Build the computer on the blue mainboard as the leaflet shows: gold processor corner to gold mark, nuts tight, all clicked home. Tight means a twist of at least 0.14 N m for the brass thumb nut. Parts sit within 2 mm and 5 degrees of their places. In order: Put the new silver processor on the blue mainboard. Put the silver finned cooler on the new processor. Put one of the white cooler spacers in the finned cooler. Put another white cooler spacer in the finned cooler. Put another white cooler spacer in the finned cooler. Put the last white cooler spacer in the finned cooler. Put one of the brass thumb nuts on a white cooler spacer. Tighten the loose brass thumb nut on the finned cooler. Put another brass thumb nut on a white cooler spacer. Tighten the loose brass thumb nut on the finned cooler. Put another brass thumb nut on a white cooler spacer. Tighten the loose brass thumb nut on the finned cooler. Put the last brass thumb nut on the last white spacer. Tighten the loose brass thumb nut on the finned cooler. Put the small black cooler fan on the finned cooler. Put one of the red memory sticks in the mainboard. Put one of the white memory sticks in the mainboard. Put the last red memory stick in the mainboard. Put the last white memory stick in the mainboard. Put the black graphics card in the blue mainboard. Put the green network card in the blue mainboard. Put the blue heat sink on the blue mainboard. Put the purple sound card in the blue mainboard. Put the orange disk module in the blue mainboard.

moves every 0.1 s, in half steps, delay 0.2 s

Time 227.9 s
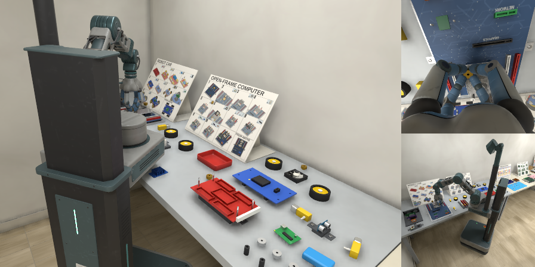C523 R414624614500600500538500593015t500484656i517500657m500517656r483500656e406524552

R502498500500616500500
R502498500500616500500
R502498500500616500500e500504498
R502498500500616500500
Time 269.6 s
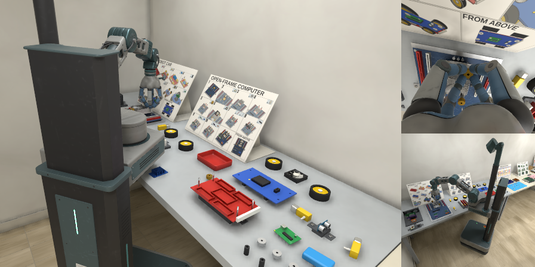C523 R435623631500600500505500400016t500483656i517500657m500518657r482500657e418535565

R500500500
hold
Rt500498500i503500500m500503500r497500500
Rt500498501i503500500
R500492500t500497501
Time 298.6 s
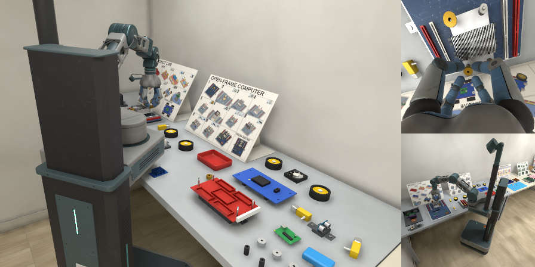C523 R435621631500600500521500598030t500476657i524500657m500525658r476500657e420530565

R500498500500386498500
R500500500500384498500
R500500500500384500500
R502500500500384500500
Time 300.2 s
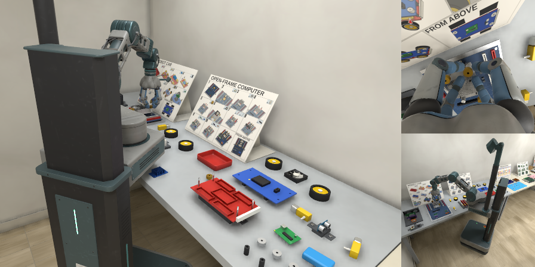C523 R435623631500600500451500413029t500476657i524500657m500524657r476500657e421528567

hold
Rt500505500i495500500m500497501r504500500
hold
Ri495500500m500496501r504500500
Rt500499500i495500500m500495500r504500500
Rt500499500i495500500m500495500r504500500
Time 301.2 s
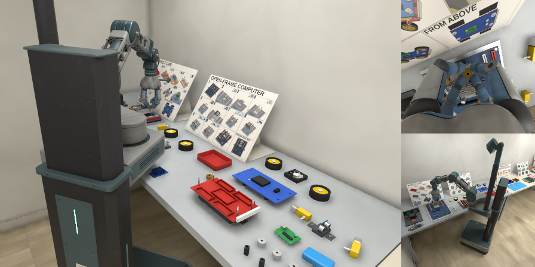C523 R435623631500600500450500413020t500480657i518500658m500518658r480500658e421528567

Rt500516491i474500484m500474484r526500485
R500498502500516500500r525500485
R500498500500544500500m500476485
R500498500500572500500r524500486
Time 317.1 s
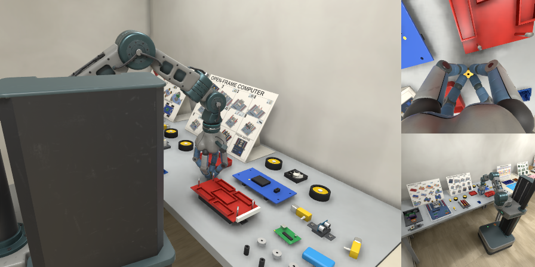C523 R511631478503600501408502539014t500484657i517500657m500517657r484500657e453528454

R477452534498468502500e477492506
R466468554498452502500
R458478569498438502500
R454482572498434502500
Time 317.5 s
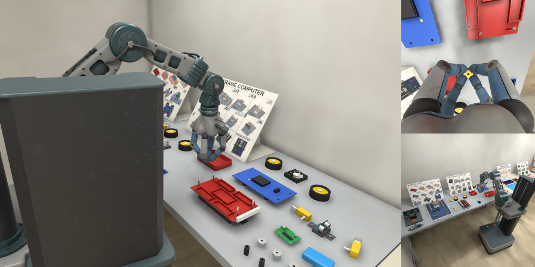C523 R507620485502600501401502517014t500484657i517500657m500517657r484500657e447524455

R456484567498438502500
R464488556498448502500
R472492543500460502500
R484494527500476502500
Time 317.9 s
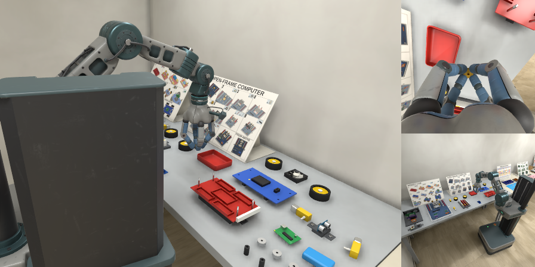C523 R498616498501600500403500476014t500484657i517500657m500517657r484500657e444524459

R492496513500486500500
R497498505
hold
hold
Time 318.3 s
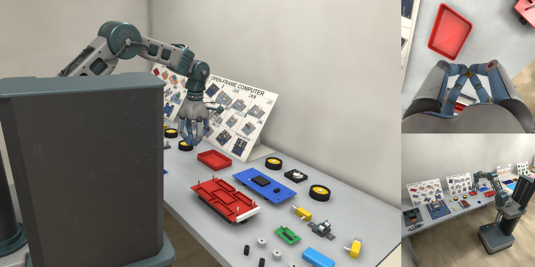C523 R495615503500600499409500459014t500484657i517500657m500517657r484500657e442524462

hold
B502500500
B507500501
B515500503
B523500505
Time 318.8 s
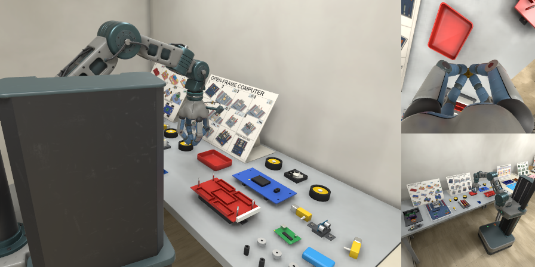C523 R495615503500600500409500459014t500484657i517500657m500517657r484500657e441524463

B530500506
B536500508
B543501509
B550501510
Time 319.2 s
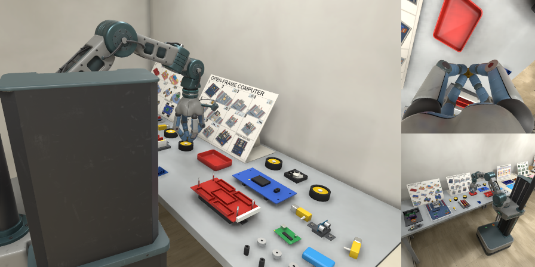C523 R490615512500600500409500459014t500484657i517500657m500517657r484500657e437524471

R498500502 B555501509
B559501509
B563501510
B566501510
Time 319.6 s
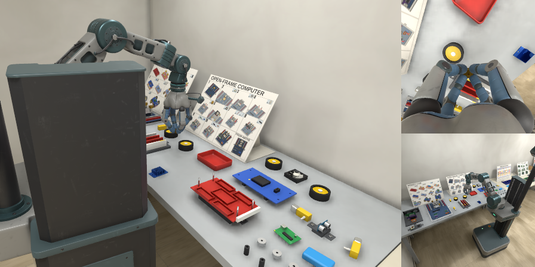C523 R474615536500600500410500455014t500484657i517500657m500517657r484500657e420524496

B568501510
B569501511
B570501511
B569501511
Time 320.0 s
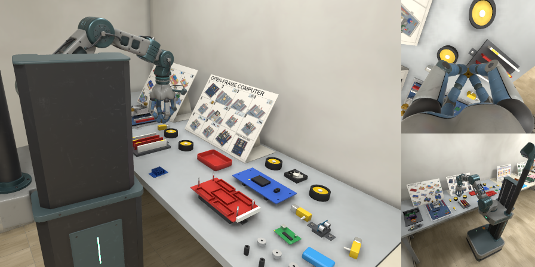C523 R458615560500600500412500453014t500484657i517500657m500517657r484500657e408524515

B567501511
B565500510
B562500510
B558500511
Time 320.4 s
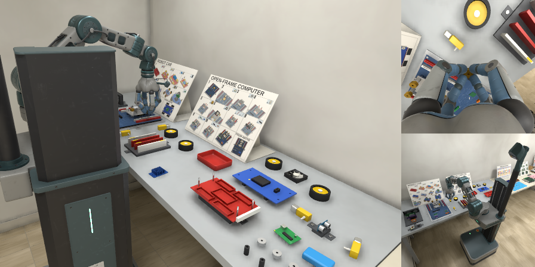C523 R435615591500600500414500449014t500484657i517500657m500517657r484500657e384524547

B554501511
B548500508
B542500506
B535500506
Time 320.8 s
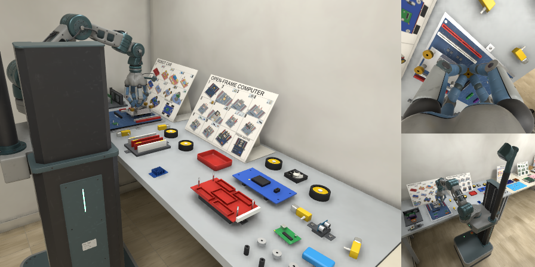C523 R417615613500600500415500447014t500484657i517500657m500517657r484500657e369524567

Rt500516491m499473483 B528500506
B521500503
B513500502
B506500501
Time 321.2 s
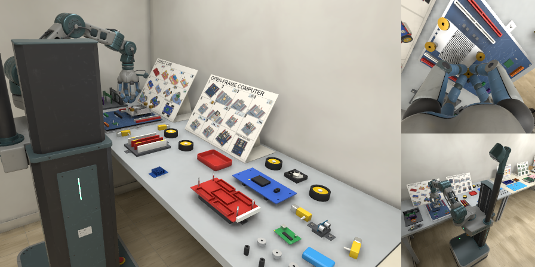C523 R407615626500600500416500446014t500484657i517500657m500517657r484500657e360524577

hold
hold
hold
R499508496
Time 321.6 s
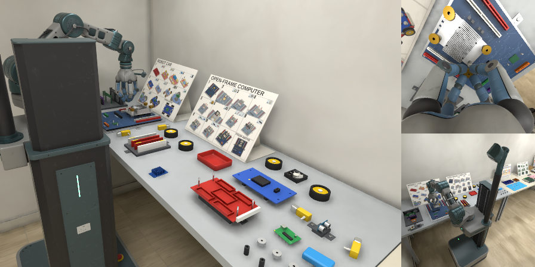C523 R405615628500600500416500445014t500484657i517500657m500517657r484500657e359524579

R499514492
R499516492
R499514496m499473483r524501486
R500508500m499473483
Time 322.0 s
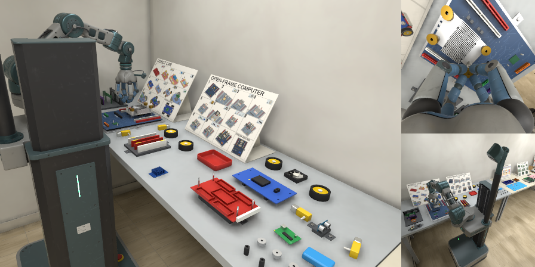C523 R405617627500600500416500445014t500484657i517500657m500517657r484500657e359525578

Rm499473483
R500500500t500515492m499473483
Rm499473483
Rm499473483
Rm499473483
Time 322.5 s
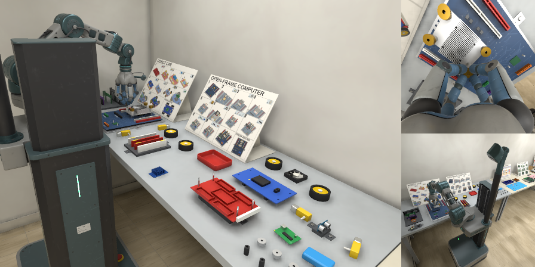C523 R405619627500600500416500445014t500484657i517500657m500517657r483500657e359525579

Rm499473483
Rm499473483
R500500500500504500500m498473483
R500506500500518500500m498473483
R498512500502530500500m498473483
R498512500502524500500m498473483
R500510500m498473483
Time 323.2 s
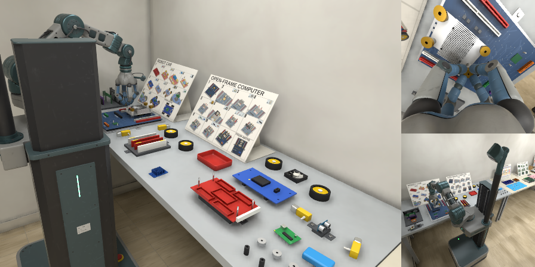C523 R405620627500600500410500456014t500484657i517500657m500517657r483500657e360525579

R500508500m498473483
R500508500m498473483
R500506500m498473483
R500506500m498473483
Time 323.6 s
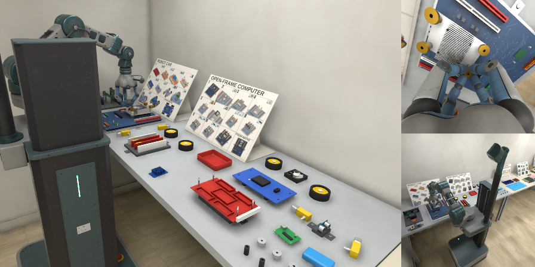C523 R405622627500600500409500460014t500484657i517500657m500517657r483500657e360526579

R500506500m498473483r524501486
R500504500m498473483r524501486
Rm498473483r524501486
Rm498473483r524501486
R500506500m498473483r524501486
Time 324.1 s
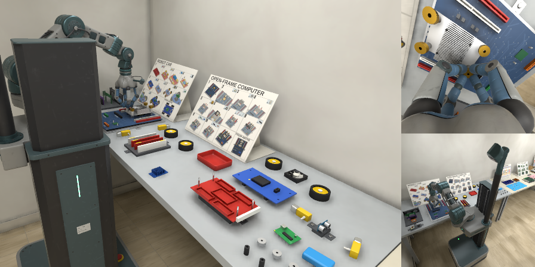C523 R405623627500600501409501459014t500484657i517500657m500517657r484500657e360526579

Rm498473483r524501486
Ri475501485m498473483r524501486
Rm498473483r524501486
Rm498473483r524501486
Rm498473483r524501486
R500504500498504500500m498473483r524501486
R500502500500528500500m498473483r524501486
R500502498500558502500m498473483r524501486
R500502498500586502500m498473483r524501486
R500502498500606500500m498473483e500504500
R500502500500614500500m498473483
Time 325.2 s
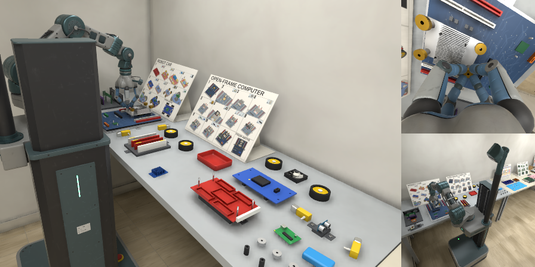C523 R405623626500600501401500488014t500484657i517500656m500517657r483500657e360525579

R500502500500614500500m498473483
R500502500498614502500m498473483
R500502500500614502500m498473483r524501486
R500502500500614500500m498473483
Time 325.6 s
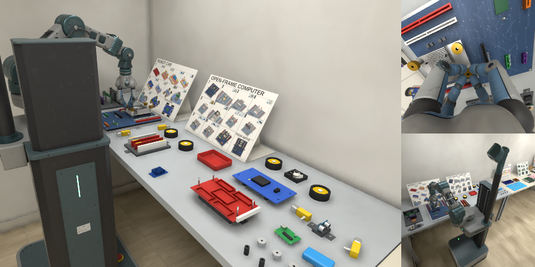C523 R405623626500600500424500565014t500484657i517500657m500517657r483500657e360525579

R500502500500614500500m498473483r524501486e498502498
R500502500500616500500m498473483
R500502500500616502500t499515492m498473483r524501486
R500502500500614502500t499515492i475501484m498473482
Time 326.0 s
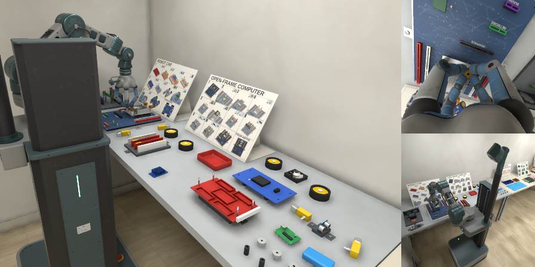C523 R405623626501600500500500600014t500484657i517500657m500517657r483500657e360525580

R500502500500614500500t499515492i475501484m498473482
R500502500500614500500t499515492m498473483e500502500
R500502500500614500500t499515492i475501484m497473483
R500500500500614500500t499515492m497473483
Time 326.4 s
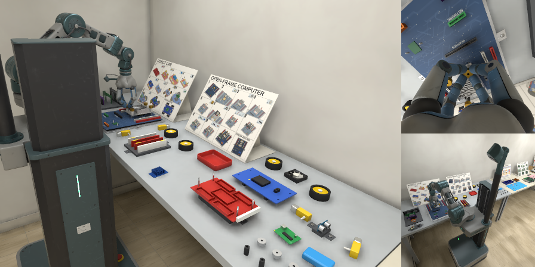C523 R405623626500600500576500566014t500484657i517500656m500517657r483500657e360524580

R500502500502614500500t499515492i475501484m497473483
R500502500502614500500t499515492m497473483
R500502500502614502500t499515492m497473483e504506497
R500502500500616502500t499515492m497473483
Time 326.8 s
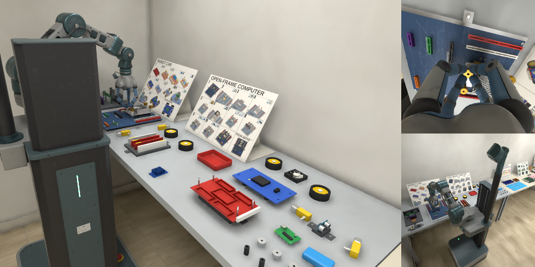C523 R405623626500600500600500497014t500484657i517500656m500517657r483500657e361524580

R500500498500616500500t499515492m497473483
R500502500500614500500t499515492m497473483
R500502498500614500500t499515492m497473483
R500502498500614500500t499515492m497473483
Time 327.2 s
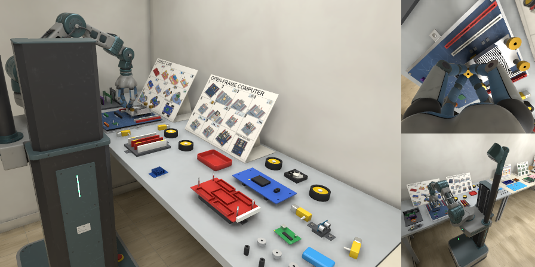C523 R405623626500600500554500416014t500484657i517500656m500517657r483500657e361524580

R500502500500612500500t499515492m497473483e497506496
R500500498500596500500t499515492m497473483
R500500498500574500500t499515492m497473483
R500502500500542500500t499515492m497474483
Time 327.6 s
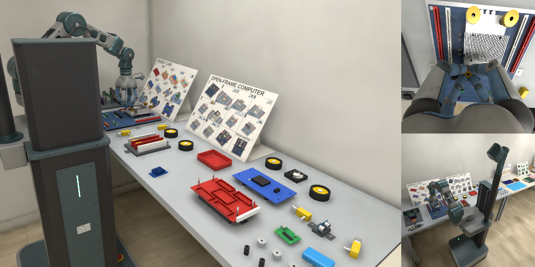C523 R405623626500600501475500403014t500484657i517500656m500517657r483500657e361524580

Rt499515492m497473483
Rt499515492m497473483
Rt499515492m497473483
Rt499512494i481500489m498479488r519500490
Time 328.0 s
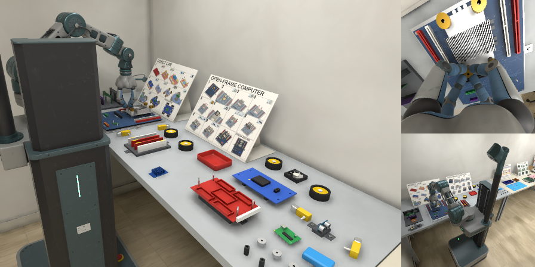C523 R405623626500600501451501413014t500484657i517500656m500517657r483500657e361524580

Rt500504498i493500497m499493497r507500497
Rt500499500i501500500m500501500r499500500
Rt500497500i503500500m500503500r497500500
Rt500495500i505500500m500505500r495500500
Rt500494500i506500500m500506500r494500500
Rt500495500
hold
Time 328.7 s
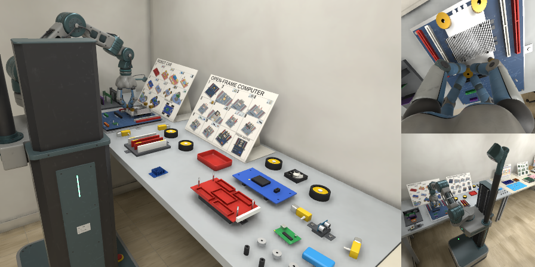C523 R405623626500600501451500413021t500480657i520500657m500520657r480500657e361524580

R500498500m500501500
R500492500t500499501
R500488500498496500500
R500488500500472500500
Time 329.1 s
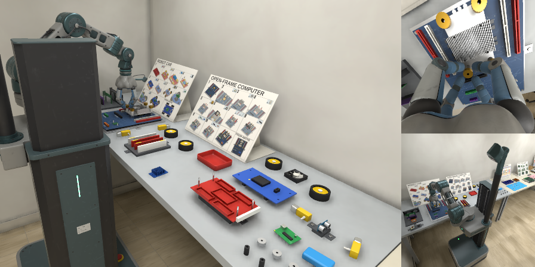C523 R405623626500600501451501413030t500476657i525500657m500525657r476500657e361523580

R500494500500442500500
R500498500500414500500
R500498500500394500500
R500498500500386500500
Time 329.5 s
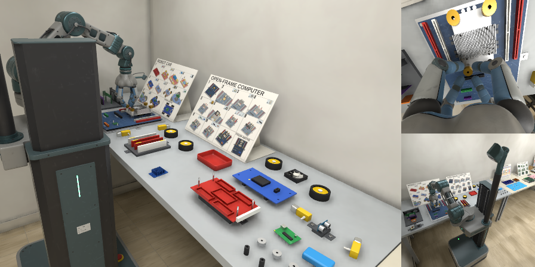C523 R405621626500600500479500402030t500475658i525500657m500525657r476500657e361523580

R500500500500384500500e497508496
R502502500500384500500
R500500500500384500500
R502500500500386500500
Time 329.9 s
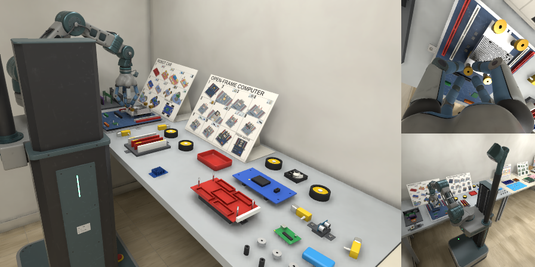C523 R405621626500600500550500413030t500475658i525500657m500525657r476500657e360523580

R500500500500384500500
R500500500500384500500
R500500500500384500500
R500500500500384500500e497508496
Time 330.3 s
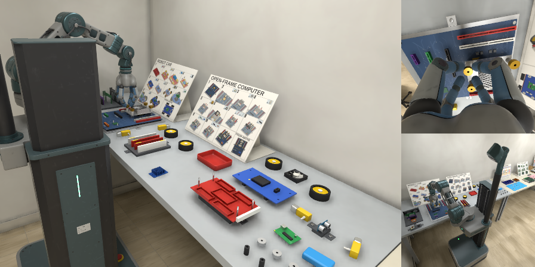C523 R405621626500600500600500493030t500475658i525500657m500525657r476500657e361523580

R500500500500384500500
R500500500500386500500
R500500500500386500500
R500500500500384500500
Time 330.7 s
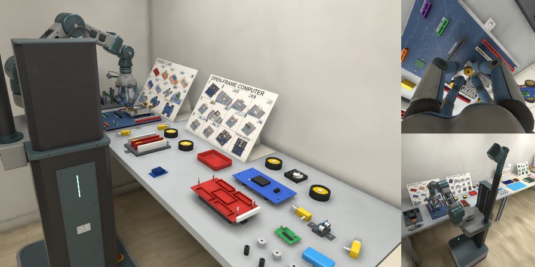C523 R405621626500600500570500571030t500475658i525500657m500525657r476500657e360524579

R498500500500384498500
R498500500500384498500e496504499
R500500500500384500500
R500500500500384500500
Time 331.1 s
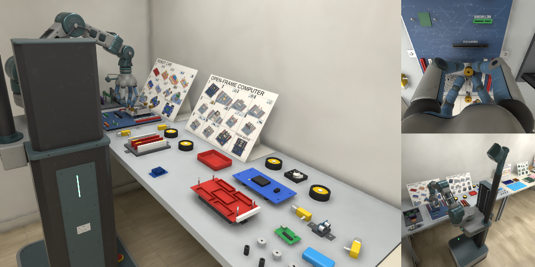C523 R405621626500600500491500600030t500475658i525500657m500525657r476500657e360524579

R502500500500384500500
R500500500500384500500e497508494
R500500500500386498500
R500500500500386498500
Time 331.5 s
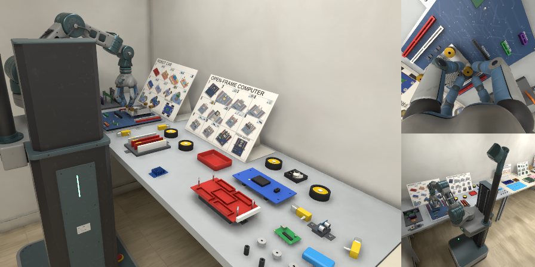C523 R405621626500600500425500566030t500475658i525500657m500525657r476500657e360524579

R500500500500388500500
R500506500500402500500
R500512500500424500500
R498512500500458500500
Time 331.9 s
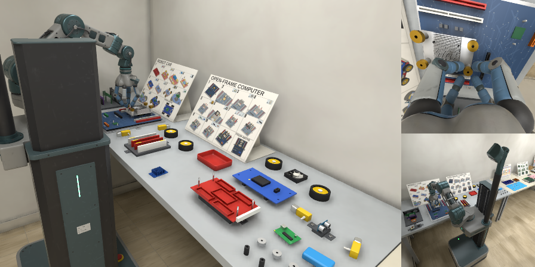C523 R405621626500600500402500478030t500475658i525500657m500525657r476500657e360525579

R500508500
hold
Rt500497501
hold
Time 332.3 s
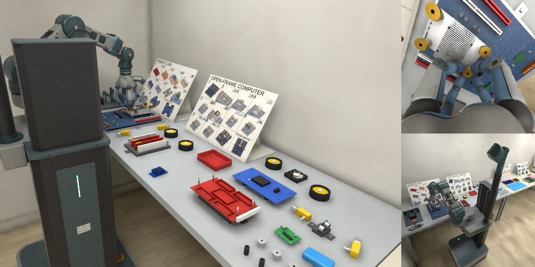C523 R404623626500600500412500453028t500478657i525500657m500525657r476500657e360526579

Rt500496501
Rt500502501i496500500m500495500r505500500
Rt500503501
Rt500503501m500495500
Rt500505500i496500500m500495500r505500500
Rt500499500i496500500m500495500r505500500
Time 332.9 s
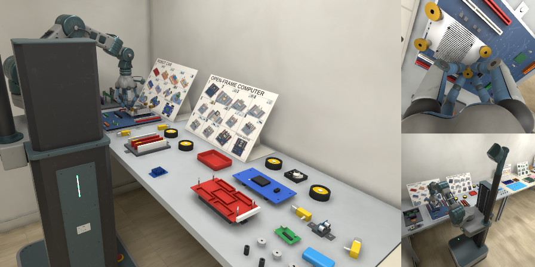C523 R405623626500600500411500454022t500480658i522500657m500521657r479500657e360526579

Rt500499500m500499500r501500500
Ri496500500r499500499
Rt500509497i492500496m500490495r511500495
Rt500515493i483500490m500480489r521500489
Ri483500490m500480489r522500489
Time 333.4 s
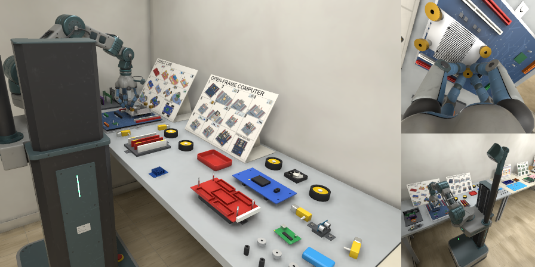C523 R405623626500600500411500454020t500480658i519500658m500519658r480500658e360526579

R500500500500504500500r520500490
R500498500500528500500
R500498500500558500500
R500498500500586500500t500513493i483500490m500480489r520500489e497504496
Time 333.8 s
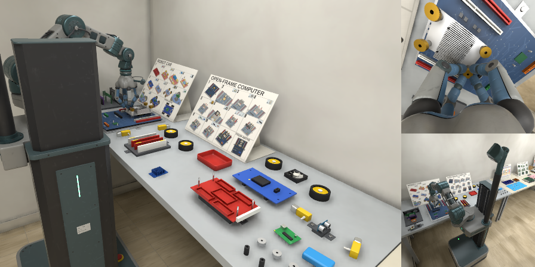C523 R405623626500600500411500455015t500483657i517500656m500517657r483500657e361526579

R500498500500606500500t500515492i480500488m500477487r523500487
R500498500500614500500t500516491i478500486m500475485r525500485
R500498500500616500500t500517491i477500486m500474484r526500484
R500498500500616500500
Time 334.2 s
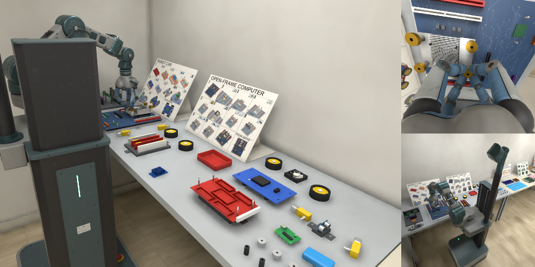C523 R405623626500600501401500512015t500483657i517500656m500517657r483500657e360526579

R500498500498616500500
R500498500498616502500e500500500
R500498500500616502500
R500498498500616500500
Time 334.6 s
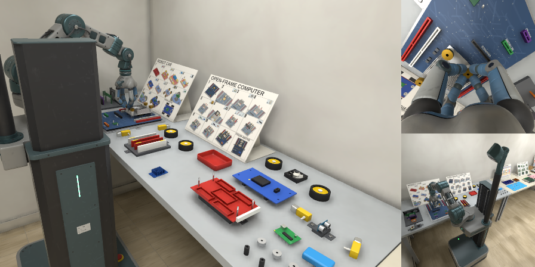C523 R405623626500600500445500583015t500483657i517500656m500517657r483500657e360525580

R500498500500616500500
R500498500500616500500e500502500
R500498498500616500500
R500498498500616500500
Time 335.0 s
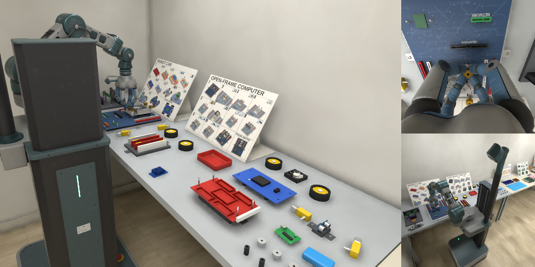C523 R405624626500600500538500592015t500483657i517500656m500517657r483500657e361525580

R500498500500616502500
R500498498502616502500
R500498498502614500500e499498496
R500498498500614500500
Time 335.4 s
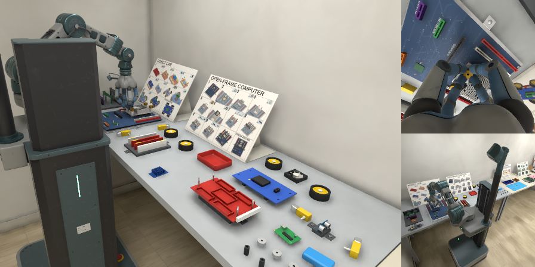C523 R405624626500600500595500531015t500483657i517500656m500517657r483500657e361524580

R500498500500616500500
R500498500500616500500
R500498498500616500500e500504498
R500498498500616500500
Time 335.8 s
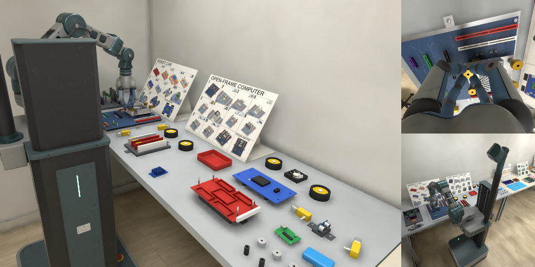C523 R405624626500600500585500448015t500483657i517500656m500517657r483500657e361524581

R500498498502616500500
R500498500502616500500
R500498500500614500500
R500498500500598500500
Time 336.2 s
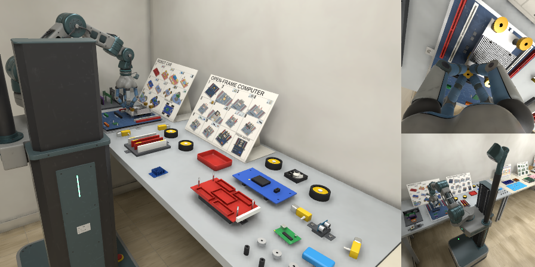C523 R405624626500600500516500401015t500483657i517500656m500517657r483500657e361524580

R500498500500574500500
R500498498500542500500
hold
Rt500514493i480500488m499477487r522500487
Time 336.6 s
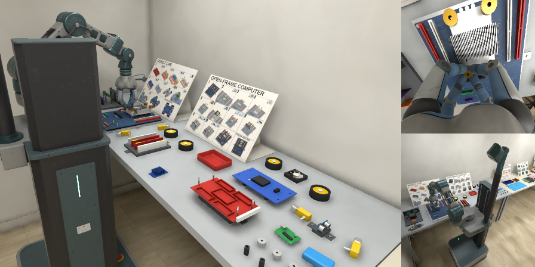C523 R405624626500600500453500412015t500483657i517500656m500517657r483500657e361523581

Rt500511494i484500491m499482490r518500490
Rt500509496i487500493m499485493r515500493
Rt500503499i495500498m500495498r505500498
Rt500499500i501500500m500501500r499500500
Rt500497500i503500500m500503500r497500500
R500500500t500496499i505500499m500505499r495500499
